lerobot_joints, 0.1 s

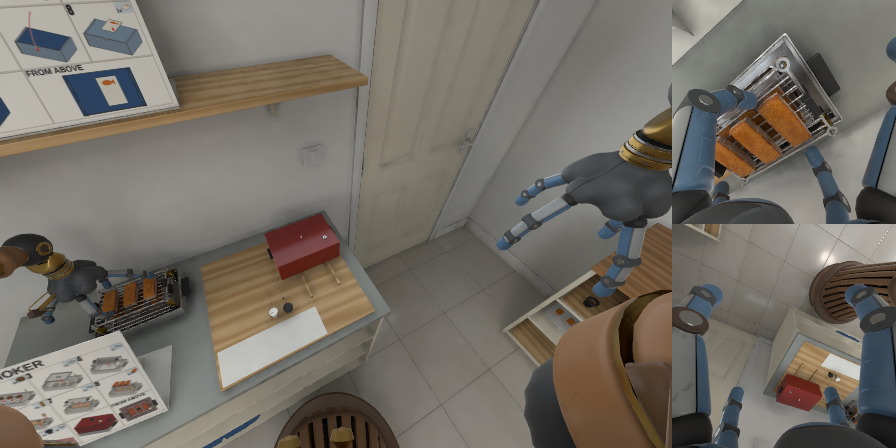R joints 104 95 -64 136 112 -104 -54, 356 -479 531, 0 0 -100, 0 100 0, 195, tips 0 -110 179, 109 0 179, 0 109 179, -109 0 179. L joints 80 88 -119 81 93 -61 -63, 563 710 125, 0 0 -100, -44 90 0, 195, tips 0 141 158, 60 0 179, 0 -140 161, -60 0 179. Torso joints 527. Base. Camera 112 -8 909, 66 -8 -75, -12 -99 0
{"right_j1.pos": 104.3, "right_j2.pos": 94.8, "right_j3.pos": -64.3, "right_j4.pos": 136.2, "right_j5.pos": 112.2, "right_j6.pos": -103.6, "right_j7.pos": -54.3, "right_grip.pos": 100, "right_thumb_x.pos": 0.0, "right_thumb_y.pos": -109.6, "right_thumb_z.pos": 178.9, "right_index_x.pos": 109.4, "right_index_y.pos": 0.0, "right_index_z.pos": 179.0, "right_middle_x.pos": 0.0, "right_middle_y.pos": 109.4, "right_middle_z.pos": 179.0, "right_ring_x.pos": -109.4, "right_ring_y.pos": 0.0, "right_ring_z.pos": 179.0, "left_j1.pos": 79.7, "left_j2.pos": 87.9, "left_j3.pos": -119.0, "left_j4.pos": 80.8, "left_j5.pos": 92.6, "left_j6.pos": -60.7, "left_j7.pos": -62.6, "left_grip.pos": 100, "left_thumb_x.pos": 0.0, "left_thumb_y.pos": 141.1, "left_thumb_z.pos": 158.0, "left_index_x.pos": 59.9, "left_index_y.pos": -0.1, "left_index_z.pos": 179.2, "left_middle_x.pos": 0.0, "left_middle_y.pos": -140.3, "left_middle_z.pos": 160.5, "left_ring_x.pos": -59.7, "left_ring_y.pos": 0.2, "left_ring_z.pos": 179.0, "t1.pos": 526.7, "forward.pos": 0.0, "left.pos": 0.0, "turn_left.pos": 0.0}

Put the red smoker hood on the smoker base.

{"right_j1.pos": 104.2, "right_j2.pos": 95.2, "right_j3.pos": -63.7, "right_j4.pos": 135.9, "right_j5.pos": 112.8, "right_j6.pos": -103.8, "right_j7.pos": -54.4, "right_grip.pos": 100, "right_thumb_x.pos": 0.0, "right_thumb_y.pos": -109.6, "right_thumb_z.pos": 178.9, "right_index_x.pos": 109.4, "right_index_y.pos": 0.0, "right_index_z.pos": 179.0, "right_middle_x.pos": 0.0, "right_middle_y.pos": 109.4, "right_middle_z.pos": 179.0, "right_ring_x.pos": -109.4, "right_ring_y.pos": 0.0, "right_ring_z.pos": 179.0, "left_j1.pos": 78.7, "left_j2.pos": 90.0, "left_j3.pos": -118.8, "left_j4.pos": 85.4, "left_j5.pos": 92.4, "left_j6.pos": -61.0, "left_j7.pos": -53.3, "left_grip.pos": 100, "left_thumb_x.pos": 0.0, "left_thumb_y.pos": 141.2, "left_thumb_z.pos": 157.9, "left_index_x.pos": 60.6, "left_index_y.pos": -0.1, "left_index_z.pos": 179.9, "left_middle_x.pos": 0.0, "left_middle_y.pos": -140.3, "left_middle_z.pos": 160.5, "left_ring_x.pos": -59.8, "left_ring_y.pos": 0.2, "left_ring_z.pos": 178.9, "t1.pos": 520.6, "forward.pos": 0.1, "left.pos": -0.1, "turn_left.pos": 0.0}
